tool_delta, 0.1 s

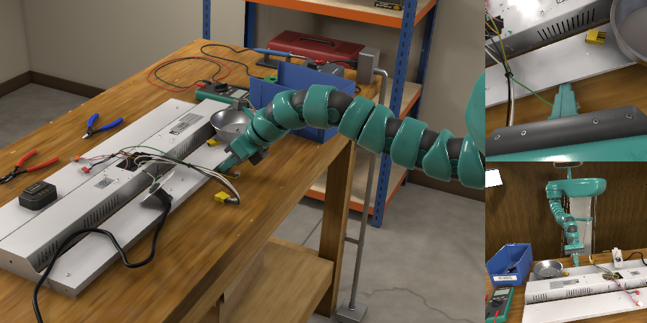R -13 790 1376, -54 79 28, 52 6 85, 0. Camera 808, 2 49 87, 100 -3 0

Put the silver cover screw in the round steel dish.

R506502503501501500501
